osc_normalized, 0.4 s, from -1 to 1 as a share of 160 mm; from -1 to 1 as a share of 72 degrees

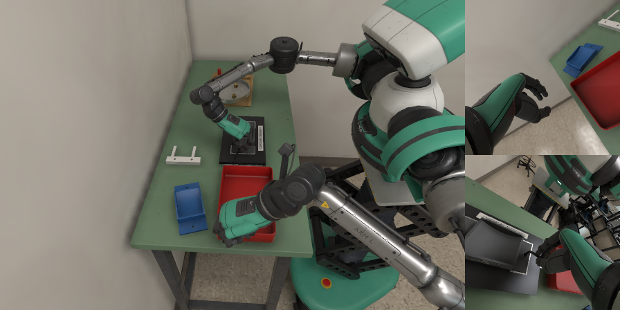R 477 -43 74, -5 0 -100, -98 19 5, 0, tips 15 38 124, 23 54 126, 7 53 126, -10 43 56, -22 41 51. L 464 332 169, 0 1 -100, -100 1 0, 21, tips 15 -29 124, 24 -65 125, 6 -64 125, -10 -40 66, -22 -39 60. Base. Camera 448 622 695, 6 -70 -71, -100 -7 -2

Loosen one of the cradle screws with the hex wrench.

[-0.009, 0.002, 0.014, 0.000, 0.000, 0.000, 1.00, 0.000, 0.000, 0.000, 0.000, 0.000, 0.000, 0.000, 0.000, 0.000, 0.000, 0.000, 0.000, 0.000, 0.000, 0.000, 0.000, 0.000, 0.000, 0.000, 0.000, 0.000, 0.57, 0.000, 0.000, 0.000, 0.000, 0.000, 0.000, 0.000, 0.000, 0.000, 0.000, 0.000, 0.000, 0.000, 0.000, 0.000, 0.000, 0.000, 0.000]
